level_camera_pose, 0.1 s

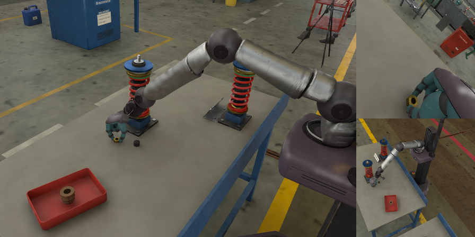R -189 747 971, 0 100 0, -94 0 34, 8, tips 15 30 124, 15 63 125, 7 44 65, -9 40 58, -21 40 53. Base. Camera 1502, 4 55 84, 100 -7 0
R453687493500600500406500534008t500500500i500500500m500500500r500500500l500500500 B500500500

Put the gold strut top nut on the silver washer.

R453683492500600500406500534000t501509498i501492498m500500498r500501499l500500499
